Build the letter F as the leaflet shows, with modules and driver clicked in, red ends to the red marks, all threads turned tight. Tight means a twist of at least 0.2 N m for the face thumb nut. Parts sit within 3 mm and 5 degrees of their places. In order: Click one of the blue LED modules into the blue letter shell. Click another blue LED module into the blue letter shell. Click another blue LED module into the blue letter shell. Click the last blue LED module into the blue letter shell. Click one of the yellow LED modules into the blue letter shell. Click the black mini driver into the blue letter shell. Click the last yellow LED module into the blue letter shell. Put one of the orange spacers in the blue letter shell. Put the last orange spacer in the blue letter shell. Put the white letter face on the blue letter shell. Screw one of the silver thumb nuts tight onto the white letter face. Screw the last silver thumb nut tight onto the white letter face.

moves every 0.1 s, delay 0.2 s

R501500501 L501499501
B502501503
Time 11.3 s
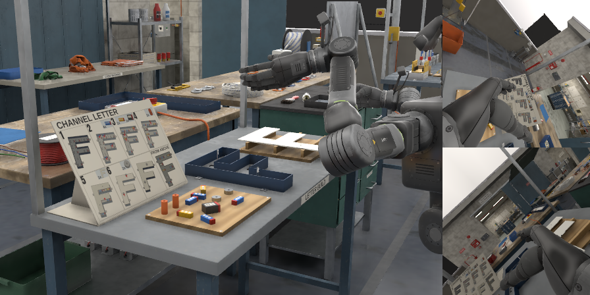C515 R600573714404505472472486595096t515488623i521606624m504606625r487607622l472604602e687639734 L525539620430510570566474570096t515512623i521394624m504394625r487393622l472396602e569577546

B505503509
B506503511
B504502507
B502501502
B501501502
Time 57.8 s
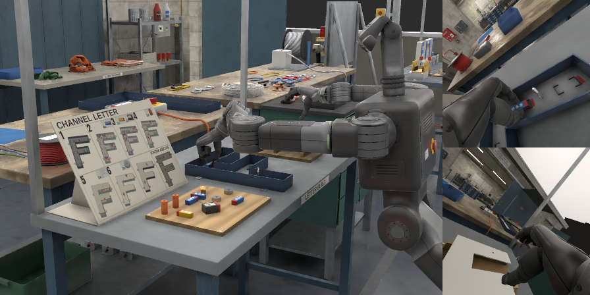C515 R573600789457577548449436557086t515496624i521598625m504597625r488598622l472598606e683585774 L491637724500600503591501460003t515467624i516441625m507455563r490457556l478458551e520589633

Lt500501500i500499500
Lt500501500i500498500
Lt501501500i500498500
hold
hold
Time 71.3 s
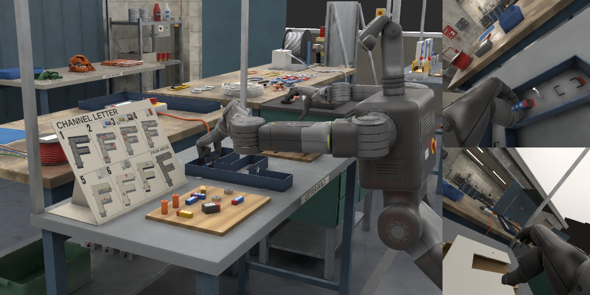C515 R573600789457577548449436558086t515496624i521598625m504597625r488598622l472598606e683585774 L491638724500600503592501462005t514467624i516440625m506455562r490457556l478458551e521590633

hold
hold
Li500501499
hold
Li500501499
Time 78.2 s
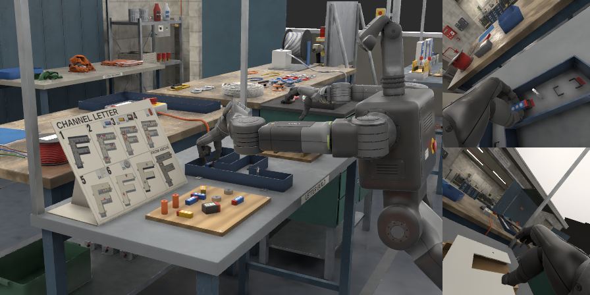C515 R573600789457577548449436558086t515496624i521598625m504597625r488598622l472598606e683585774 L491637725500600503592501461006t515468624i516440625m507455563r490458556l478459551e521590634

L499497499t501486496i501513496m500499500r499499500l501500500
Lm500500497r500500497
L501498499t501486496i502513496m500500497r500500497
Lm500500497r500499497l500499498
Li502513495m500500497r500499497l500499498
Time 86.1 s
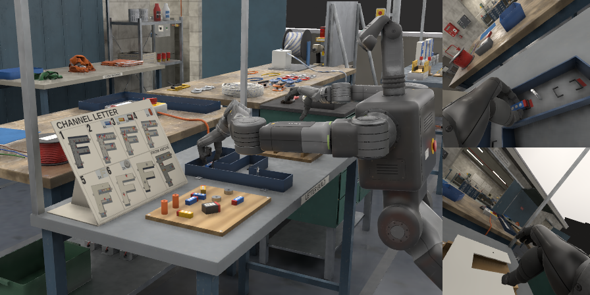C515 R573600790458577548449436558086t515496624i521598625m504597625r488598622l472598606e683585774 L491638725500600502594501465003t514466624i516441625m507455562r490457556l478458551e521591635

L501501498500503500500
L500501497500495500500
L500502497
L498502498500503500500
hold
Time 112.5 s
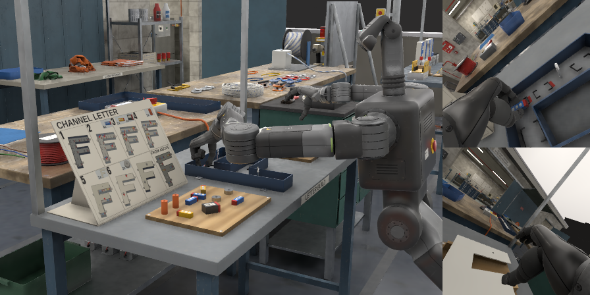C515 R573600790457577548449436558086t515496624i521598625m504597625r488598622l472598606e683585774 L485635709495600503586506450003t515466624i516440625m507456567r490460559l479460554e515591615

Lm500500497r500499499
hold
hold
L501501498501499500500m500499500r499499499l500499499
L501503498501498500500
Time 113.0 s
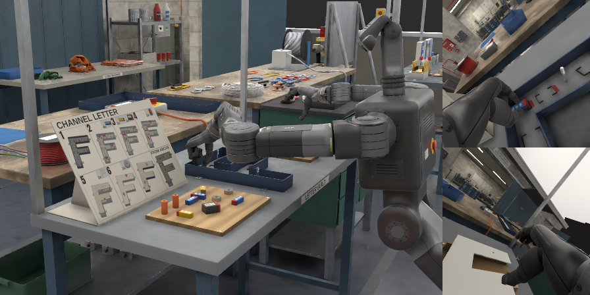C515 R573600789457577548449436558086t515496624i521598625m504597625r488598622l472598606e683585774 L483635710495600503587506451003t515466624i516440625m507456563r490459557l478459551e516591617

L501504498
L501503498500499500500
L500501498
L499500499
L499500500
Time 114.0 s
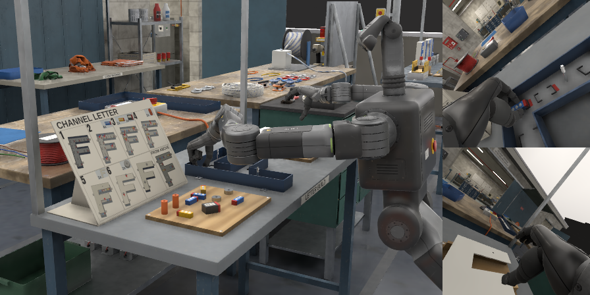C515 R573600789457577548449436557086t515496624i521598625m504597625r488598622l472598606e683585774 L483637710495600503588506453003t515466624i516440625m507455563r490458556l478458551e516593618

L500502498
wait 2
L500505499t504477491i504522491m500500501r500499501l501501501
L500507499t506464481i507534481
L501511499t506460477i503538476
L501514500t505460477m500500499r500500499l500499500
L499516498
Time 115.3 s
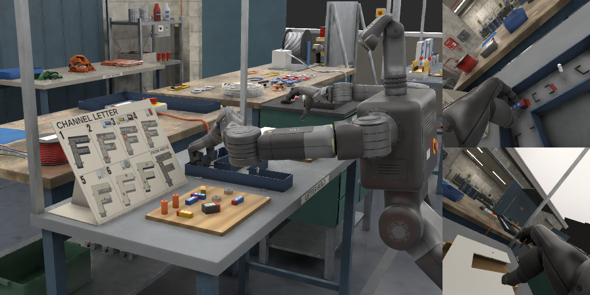C515 R574600789457576548450435557086t515496624i521598625m504597625r488598622l472598606e683585774 L484638711494600505588508453001t512463622i516440625m507455563r490457556l478458551e516594618

hold
L497513497
L498506497
L498500497
L498496497e499493500
L498495497
hold
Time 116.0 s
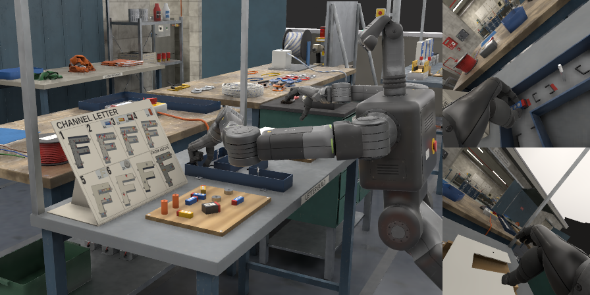C515 R573600789457577548449436558086t515496624i521598625m504597625r488598622l472598606e682585774 L484638711495600504588506453001t513464622i516440625m507455563r490457556l478458551e516594618

hold
Lt503479492i503521491
L498497497t499500500i500501500
Lt500501500i501499500
L499497497
L499496498t500498499
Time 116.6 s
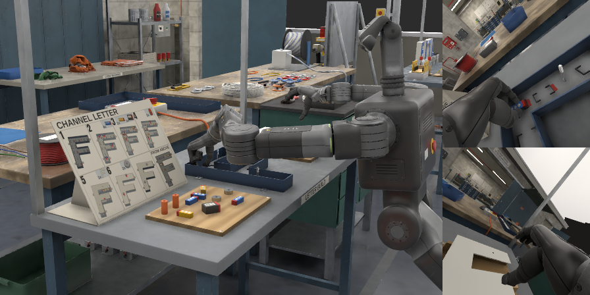C515 R573600790457577548449436558086t515496624i521598625m504597625r488598622l472598606e683585774 L484638711495600503588506453004t513466623i516439625m507455563r490457556l478458551e516592617

L500495499t502500501i499500500m499501512r500502510l501503508
L500490499t503492499i500508498m499502510r500502508l501503507
L501483499t503481494i502517494m500500504r500501503l501501503
L501470497500502500500t503477491i503520491m500500497r500500497l500500498
L503461494500506500500t500509503i499491503m500500502r500500502l500500502
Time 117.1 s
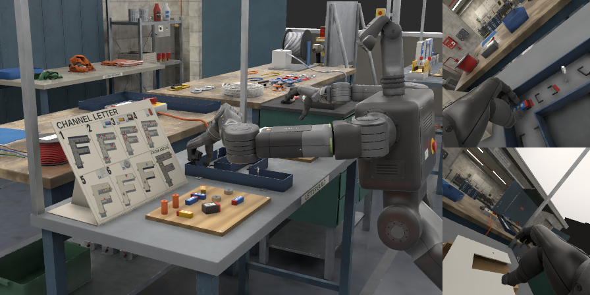C515 R573600789457577548449436557086t515496624i521598625m504597625r488598622l472598606e683585774 L483635710495600503588506453000t515463623i516443624m506457572r490459564l479461558e516591617

L506466484500517500500t500511503m500500502r500501503l500501502
L509478474500528500500m500500502l500500502e495493459
L510490469500534500500i499497501m500500502r500500502l500500501
L511495469500536500500
L511500469500536500500
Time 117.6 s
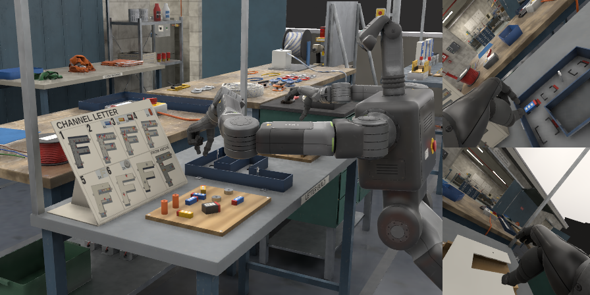C515 R573600790457577548449436558086t515496624i521598625m504597625r488598622l472598606e683585774 L486621705496600504575506435004t515467624i516439625m506456572r490460565l478461559e514586608

L511500469500536500500
L511500469500536499500
L511500469500536499500
L511500469500536499500
L511500470500536500500
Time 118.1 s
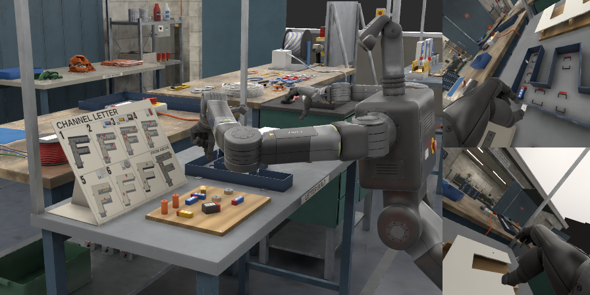C515 R573600789457577548449436557086t515496624i521598625m504597625r488598622l472598606e683585774 L491620689498600505522506403006t515468624i515438626m506457574r490460566l478461559e515589589

L511500469500536500500e501503494
L511500469499536499500
L511500469499536499500
L512500470499536500500
L512500470499536500500
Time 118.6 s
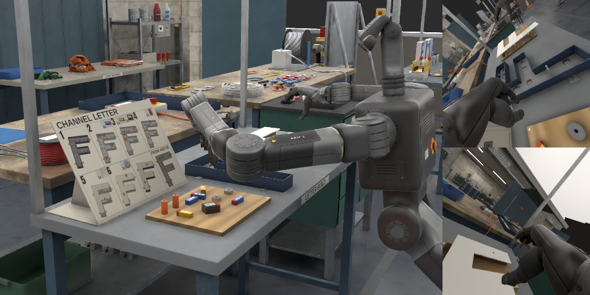C515 R573600789458577548449436558086t515496624i521598625m504597625r488598622l472598606e683585774 L497620674502600506460506409006t515468624i515438626m506457574r490460566l478461559e516592584

L512500470499536500500
L512501469499536499500e499498505
L511500469499536500500e499495504
L511500469499536500500e498487502
L512500470499536500500e499481498
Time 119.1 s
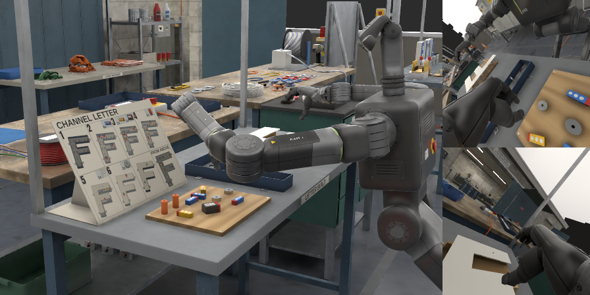C515 R573600789458577548449436557086t515496624i521598625m504597625r488598622l472598606e683585774 L503620657504600504410506457006t515468624i515438626m506457574r490460566l478461559e515592586

L512500469498536500500e500475495
L512499469499536500500e501466494
L511500469499536500500e503459493
L511501470499535500500e505460493
L510506474499531500500e505472494
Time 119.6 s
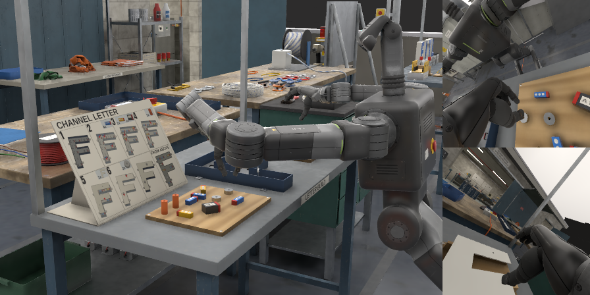C515 R573600789458577548449436557086t515496624i521598625m504597625r488598622l472598606e683585774 L508620643505600500401505513006t515468624i515438626m506457574r490460566l478461559e516582583

L508511478500526500500e504482495
L505514486500516500500e502491498
L502512493500507500500e501496499
L501507498e500499501
Le500500500
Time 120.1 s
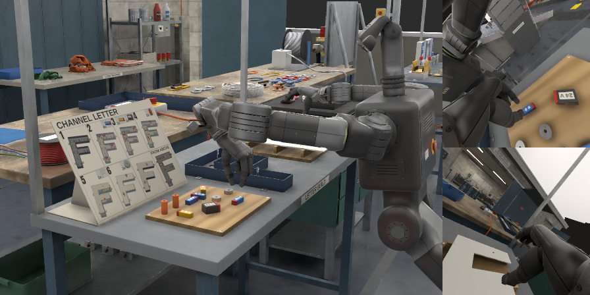C515 R573600789458577548449436558086t515496624i521598625m504597625r488598622l472598606e683585774 L512625631504600498419505559006t515468624i515438626m506457574r490460566l478461559e518569580

hold
hold
hold
L501506499499498500500t500506500i500495500e500498502
L501513498499496500500i500494500e500496503
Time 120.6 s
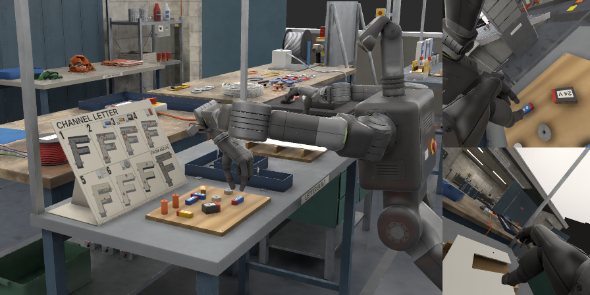C515 R573600789458577548449436557086t515496624i521598625m504597625r488598622l472598606e683585774 L513627631504600497420505560006t515468624i515438626m506457574r490460566l478461559e518568580

L501516498500496500500e500500500
L501516499500497500500e499505500
L501512499e499504501
L501508499
L500504499
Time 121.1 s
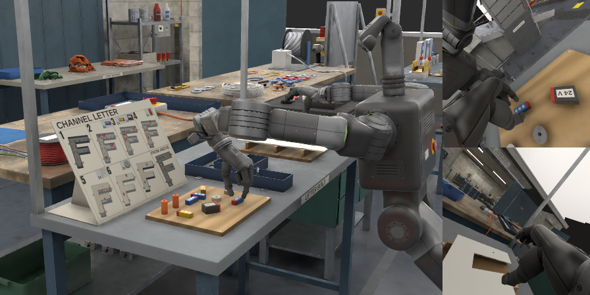C515 R573600789458577548449436558086t515496624i521598625m504597625r488598622l472598606e683585774 L513633631504600497417505556015t515474624i515432626m506456574r490460566l478461559e518569581

hold
hold
hold
Lt500495500i500506500
L501499499
Li500506500
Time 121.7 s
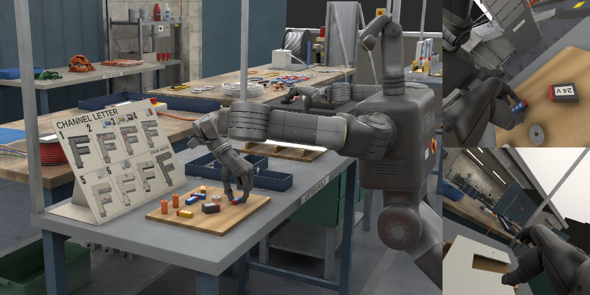C515 R573600789458577548449436557086t515496624i521598625m504597625r488598622l472598606e683585774 L513635631504600496417505556014t515474624i515433626m506456574r490460566l478461559e517569581

Lt500496500i501506500
Li501506500
Lt499501500i500503499
Lt500495499i501506498m500500499r500500499
Lt501489497i502510496m500500497r500500497l501499498
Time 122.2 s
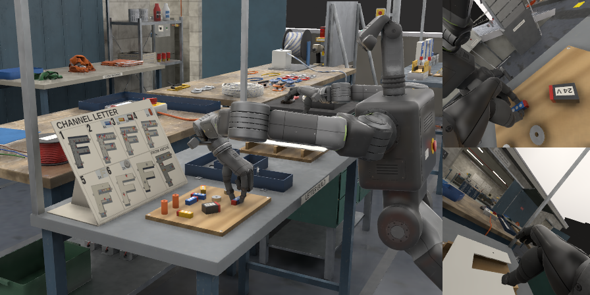C515 R573600789457577548449436557086t515496624i521598625m504597625r488598622l472598606e683585774 L513635631504600496417505556005t515469625i516441626m506457574r490460566l478461559e517569581

Lt502484495i502513495
Lm500500497r500500497l501499497
Li502514495m500500497r500500497
Lm500500497r500500497l500500498
L500496499m500500497r500500497l500500498
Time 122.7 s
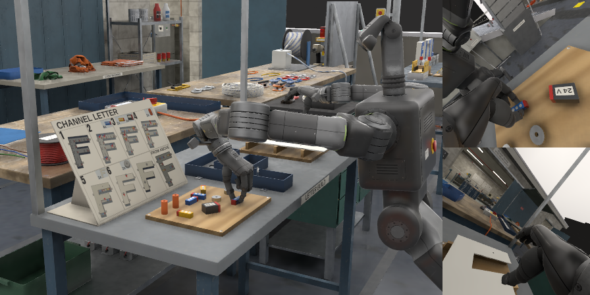C515 R573600789458577548449436557086t515496624i521598625m504597625r488598622l472598606e683585774 L513635631504600496417505556004t515468624i516442625m506456570r490460562l479460556e517569581

L500491499
L501480501500499500500m500500497r500499497l500499498
L502467503500497500500
L503464510500489500500m500500497r500499498l500499498e503485500
L504473521501477500500e501488505
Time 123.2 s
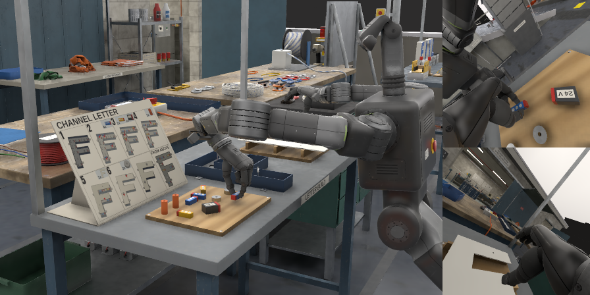C515 R573600789458577548449436557086t515496624i521598625m504597625r488598622l472598606e683585774 L513628631504600496416505554004t515467624i516442625m507456566r490459558l478459553e518567581

Re500500500 L506486530500469500500m500499498r500499498l500499498e500493507
L506494534500465500500e500498505
L506499533500466501500e500499502
L507499533501466501500e501498499
L507499533501465501500e501499497
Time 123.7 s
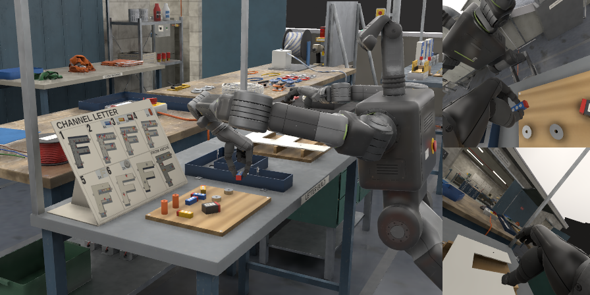C515 R573600789458577548449436558086t515496624i521598625m504597625r488598622l472598606e683585774 L515620646505600499400505506004t515467624i516442625m507455563r490458556l478458551e518563583

L507499532501466500500e500504494
L507499533501465500500e500505493
L507500533501466501500
L507500533501465501500
L507500533501465501500e503490500
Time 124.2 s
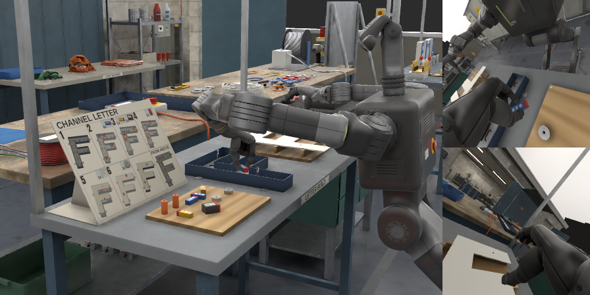C515 R573600789458577548449436557086t515496624i521598625m504597625r488598622l472598606e683585774 L519620664504600501415504447004t515467624i516442625m507455563r490458556l478458551e519564582

L507499533500465501500e504484503
L507499533500466501500e505478510
L507499534501465501500e506475513
L507500533501465501500e507473520
L508499534500466501500e514459531
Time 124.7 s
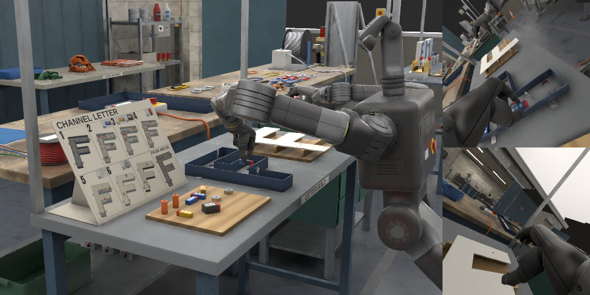C515 R573600789458577548449436558086t515496624i521598625m504597625r488598622l472598606e683585774 L522620682502600502462502408004t515467624i516442625m507455563r490458556l478458551e521555585

L508499534500466501500e527442548
L507499530500469501500e539437556
L505499523501475501500e543447554
L504499518500480501500
L502499515500482500500e537472543
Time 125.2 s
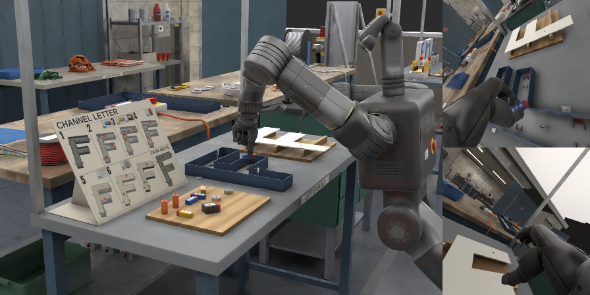C515 R573600790458577548449436558086t515496624i521598625m504597625r488598622l472598606e683585774 L525620698500600502516502401004t515467624i516442625m507455563r490458556l478458551e534530608

L502498516500482500500e529484536
L503499518500480500500e524491533
L504499520500479500500t503486495i502514495m500500499r499499500e524494533
L505498522501477500500e520499531
L505499527500472500500e511507531
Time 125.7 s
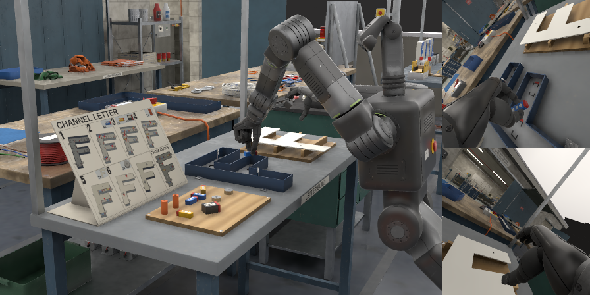C515 R573600789458577548449436558086t515496624i521598625m504597625r488598622l472598606e682585774 L526621706500600501545501411004t515467624i516442625m507455563r490458556l478458551e547522623

L506502530500468500500e503516534
L506508530500469500500e499523536
L505516524500475500500e496527533
L503522513500485499500e491525522
L501523504501493500500e487522513
